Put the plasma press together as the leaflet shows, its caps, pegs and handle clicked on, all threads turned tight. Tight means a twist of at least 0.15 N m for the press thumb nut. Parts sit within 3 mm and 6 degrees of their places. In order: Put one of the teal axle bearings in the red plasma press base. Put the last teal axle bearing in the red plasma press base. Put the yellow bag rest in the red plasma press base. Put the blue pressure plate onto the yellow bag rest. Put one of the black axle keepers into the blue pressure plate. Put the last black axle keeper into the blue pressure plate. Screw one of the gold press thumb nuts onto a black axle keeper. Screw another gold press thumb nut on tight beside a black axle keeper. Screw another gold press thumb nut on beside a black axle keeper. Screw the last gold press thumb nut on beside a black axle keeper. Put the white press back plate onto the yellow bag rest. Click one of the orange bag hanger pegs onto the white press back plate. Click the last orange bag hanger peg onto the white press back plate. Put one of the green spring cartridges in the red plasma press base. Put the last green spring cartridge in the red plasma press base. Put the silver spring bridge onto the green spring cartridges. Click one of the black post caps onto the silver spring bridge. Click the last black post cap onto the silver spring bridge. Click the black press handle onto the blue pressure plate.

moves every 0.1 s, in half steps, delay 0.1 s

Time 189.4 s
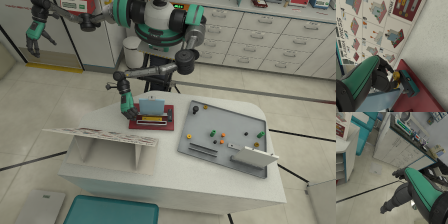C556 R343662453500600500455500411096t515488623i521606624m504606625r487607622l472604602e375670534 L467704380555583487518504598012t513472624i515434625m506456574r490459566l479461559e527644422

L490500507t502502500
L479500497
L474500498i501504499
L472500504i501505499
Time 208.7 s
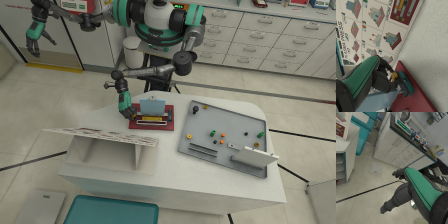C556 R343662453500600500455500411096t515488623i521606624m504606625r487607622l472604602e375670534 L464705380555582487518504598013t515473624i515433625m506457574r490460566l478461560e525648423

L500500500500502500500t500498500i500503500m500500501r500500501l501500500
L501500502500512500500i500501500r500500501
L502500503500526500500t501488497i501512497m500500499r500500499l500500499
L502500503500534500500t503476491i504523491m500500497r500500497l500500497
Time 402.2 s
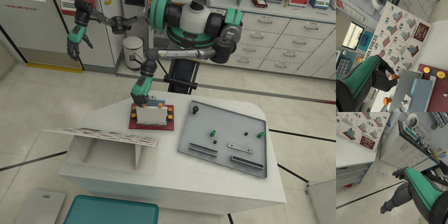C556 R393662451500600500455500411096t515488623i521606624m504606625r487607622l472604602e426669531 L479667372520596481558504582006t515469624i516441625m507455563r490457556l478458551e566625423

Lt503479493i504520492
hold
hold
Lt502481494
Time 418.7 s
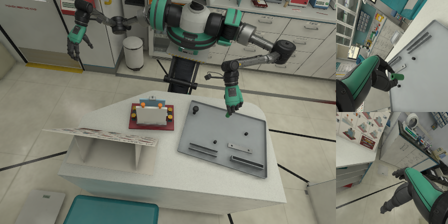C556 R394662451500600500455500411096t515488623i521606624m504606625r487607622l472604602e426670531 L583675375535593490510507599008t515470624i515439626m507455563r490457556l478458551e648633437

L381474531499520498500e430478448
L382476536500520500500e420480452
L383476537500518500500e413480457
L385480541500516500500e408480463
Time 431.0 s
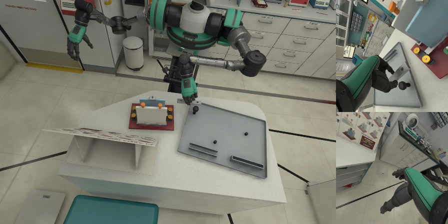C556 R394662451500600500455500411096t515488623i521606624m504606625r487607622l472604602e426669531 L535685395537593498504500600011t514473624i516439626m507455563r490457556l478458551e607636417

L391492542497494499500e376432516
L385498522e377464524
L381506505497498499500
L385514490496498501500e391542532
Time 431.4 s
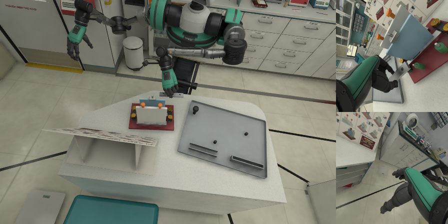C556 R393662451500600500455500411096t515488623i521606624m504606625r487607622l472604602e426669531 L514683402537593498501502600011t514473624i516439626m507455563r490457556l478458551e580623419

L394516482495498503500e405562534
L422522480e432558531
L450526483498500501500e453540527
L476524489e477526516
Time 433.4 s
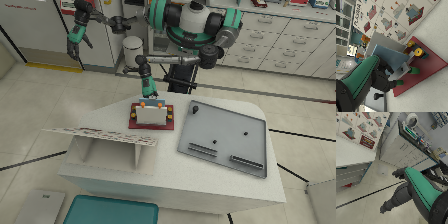C556 R393662451500600500455500411096t515488623i521606624m504606625r487607622l472604602e426670531 L489695398537593496499505600011t513473624i516439626m507455563r490457556l478458551e555640429

hold
hold
L500506500500502500500
L500512500
L500516500e501520502
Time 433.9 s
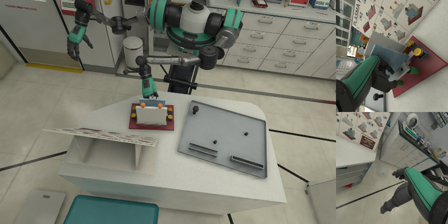C556 R393662451500600500455500411096t515488623i521606624m504606625r487607622l472604602e426670531 L489696398537593496499505600011t513473624i516439626m507455563r490457556l478458551e556640429

L500516500e501524502
L500512500
L500506500
L500502500
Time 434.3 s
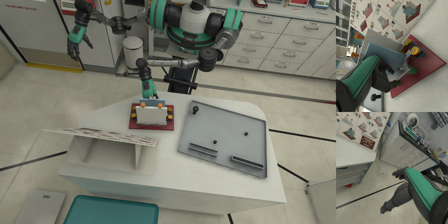C556 R393663451500600500455500411096t515488623i521606624m504606625r487607622l472604602e426670531 L489700398538593496500505600011t513473624i516439626m507455563r490457556l478458551e556644429

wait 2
Lt501494499i501506499
L500498500t500501500i500501500
Li500499500
L500496500t500501500i500499500
L500484500t500502500i500498500
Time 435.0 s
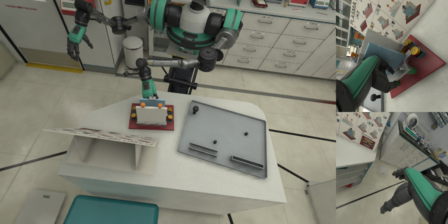C556 R393662451500600500455500411096t515488623i521606624m504606625r487607622l472604602e426670531 L489700398538593496500505600013t513474624i516438626m507455563r490457556l478458551e555644429

L503472501t500499500i500501500
L511466505500498500500t501501500i500496500m500500502r500501502l500501501
L521462510500496500500t501499500m500503504r500504504l500501504
L548460518501492502500t502499500i499496499m500500505r500501505l500501503
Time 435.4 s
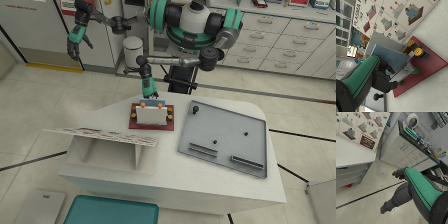C556 R393662451500600500455500411096t515488623i521606624m504606625r487607622l472604602e426670531 L490695399537593496499505600014t513475624i516436626m507455563r490457556l478459551e557642428

L578458523503490501500m500500504r500501503l501501505e567472463
L602460512503494501500m500500503r500499504l501501504e590442459
L615468496504502502500m500502504l501501504e611416464
L617480470505514504500m500501504r500500503e629426474
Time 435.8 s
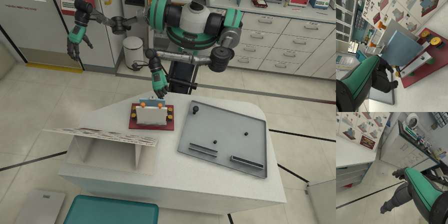C556 R393663451500600500455500411096t515488623i521606624m504606625r487607622l472604602e426670531 L504686402536593498494504600015t514474624i515432625m507456569r490459562l478461557e571635421

L614492448505524504500m500500502r500500502e639460484
L607500433505528504500m500499502e644490496
L603504427503528505500r500501501e641500509
L603510427502524506500r500501501e635504523
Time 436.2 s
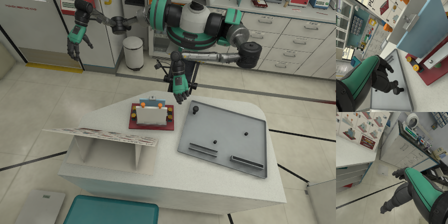C556 R393663451500600500455500411096t515488623i521606624m504606625r487607622l472604602e426670531 L529684392532595495510502599014t514474624i515432625m507457572r490459565l479461559e601625417

L602514430501522509500m499499502
L598520427501518509500
L594530425501514509500
L588538420501514509500
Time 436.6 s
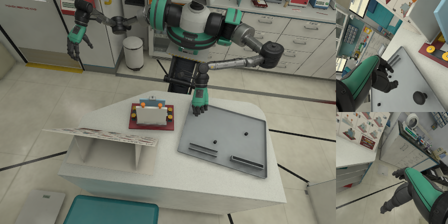C556 R394662451500600500455500411096t515488623i521606624m504606625r487607622l472604602e426670531 L551687376525596491527502596015t514474624i515432625m506457574r490460566l479461559e628628423

L582544417501512509500e552522530
L574546417499512510500e534516523
L564546423499512510500
L548542442500508507500
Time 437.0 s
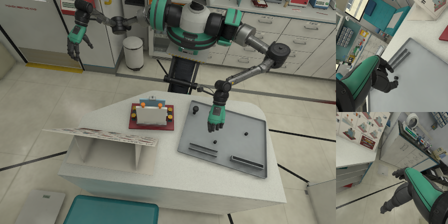C556 R394663451500600500455500411096t515488623i521606624m504606625r487607622l472604602e426670531 L569696358518598490536503593015t515474624i515432625m506456574r490460566l479461559e640633430

L530538463
L514532481498502501500
L503528493
L498516501
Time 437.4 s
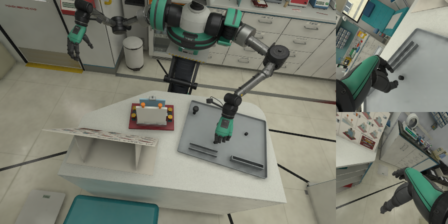C556 R394662451500600500455500411096t515488623i521606624m504606625r487607622l472604602e426670531 L577705349515598489540504592015t515474624i515432625m506456574r490460566l479461559e641636431

L498504501
hold
hold
hold
L501508502501500502500
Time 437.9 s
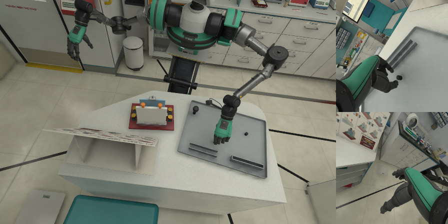C556 R393662451500600500455500411096t515488623i521606624m504606625r487607622l472604602e426670531 L576707349515598489540504591015t515474624i515432625m506456574r490460566l479461559e641637431

L501516502
L501522502
L498524501t500497500i500502500
L500518500500498500500t500495500i500504500
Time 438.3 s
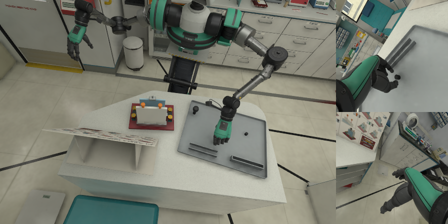C556 R393662451500600500455500411096t515488623i521606624m504606625r487607622l472604602e426670531 L576710349514598490540504591015t515474624i515432625m506456574r490460566l479461559e641638430

L500512500t500495500
Lt500495500i500504500
Lt500495500i500504500
Lt500496500i500504500
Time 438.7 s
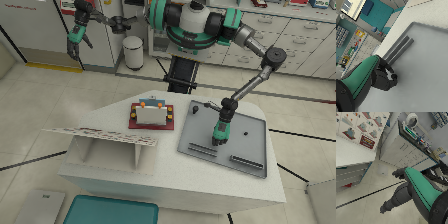C556 R393662451500600500455500411096t515488623i521606624m504606625r487607622l472604602e426670531 L576713349515598490540504592007t515468624i515436625m506456574r490460566l479461559e640639430

Lt500495500i500505500
Lt500497499i500503499
Lt501493498i501507498m500500497r500500498l500500499
L500498500t501492497i501508497r500500497l501500497
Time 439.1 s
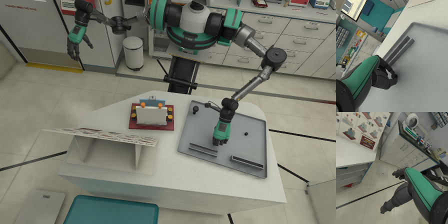C556 R393662451500600500455500411096t515488623i521606624m504606625r487607622l472604602e426670531 L576713349514598490539504592003t515466625i515438626m506456575r490460566l479461559e640639430

L501488502t501490497i501509497m500500497r500500497
L499476506m500500497r500500497l501499497
L488466522504498502500i501508498m500500497r500500497
L477460542507496503500m500500497r500500497l500500498e509478506
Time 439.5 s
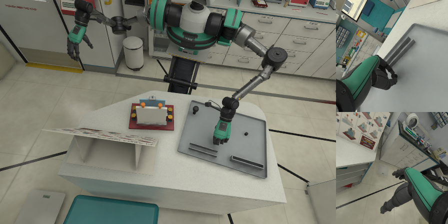C556 R393662451500600500455500411096t515488623i521606624m504606625r487607622l472604602e426670531 L576711349514598490539504592002t515465624i515439625m506456571r490460562l479461556e641639431

L463452563509496503500m500500497r500500497l500500498
L450450579514498503500
L438450584514502503500m500500497r500499498l500499498
L428454584511508502500
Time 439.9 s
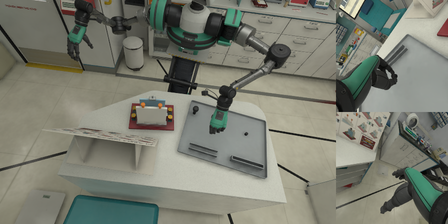C556 R393662451500600500455500411096t515488623i521606624m504606625r487607622l472604602e426670531 L568701362512599496537499593002t515465624i515439625m506456567r490460559l479460553e642635432

L419458580508514502500m500500497r499499498e477480484
L413462579507518500500e466476477
L412462578504518499500m500499498r500499499l500499499e459478475
L412462578500516500500e453478473
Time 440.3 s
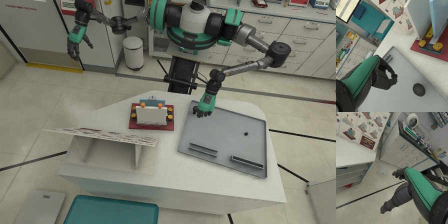C556 R394662451500600500455500411096t515488623i521606624m504606625r487607622l472604602e426670531 L551692380510599501545494589002t515465624i515439625m506456564r490459557l479459552e638630429

L411466576497512499500e441482470
L407470569497506499500r499498499e425482466
L397478554494500499500e402478465
L389490538490496499500e382480468
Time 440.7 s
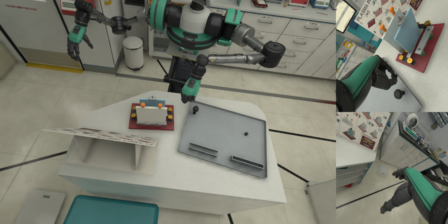C556 R394662451500600500455500411096t515488623i521606624m504606625r487607622l472604602e426670531 L531684396511599499553495585003t515465624i515439625m506455563r490458556l478458551e625626422

L389504517489490498500e374490476
L396516499489484498500
L420520491490486499500
L448524491493490500500
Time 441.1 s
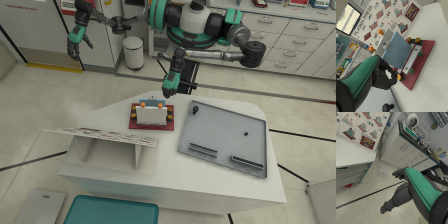C556 R393662451500600500455500411096t515488623i521606624m504606625r487607622l472604602e426670531 L507684401513599492547501588003t515465624i515439625m506455563r490457556l478458551e598624417

L476526492
L493526497
L502514499
hold
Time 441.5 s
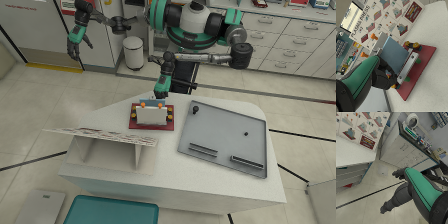C556 R393662451500600500455500411096t515488623i521606624m504606625r487607622l472604602e426670531 L500690399514599490543503590003t515465624i515439625m506455563r490457556l478458551e588627417

L500500500498500501500
hold
hold
L503502501
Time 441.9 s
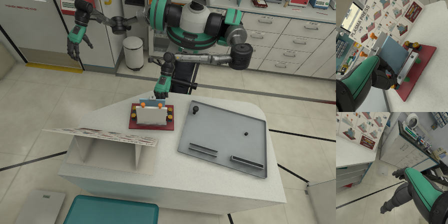C556 R393662451500600500455500411096t515488623i521606624m504606625r487607622l472604602e426670531 L500690399513599489542504590003t515465624i515439625m506455563r490457556l478458551e588627417

L503506501
L502510499
L502510499
L501508502
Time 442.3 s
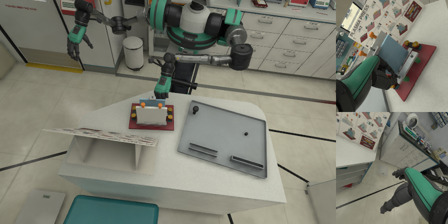C556 R393662451500600500455500411096t515488623i521606624m504606625r487607622l472604602e426670531 L500692399513599489543504590003t515465624i515439625m506455563r490457556l478458551e589628417

L501506502
L500508500
L500508500
L500508500
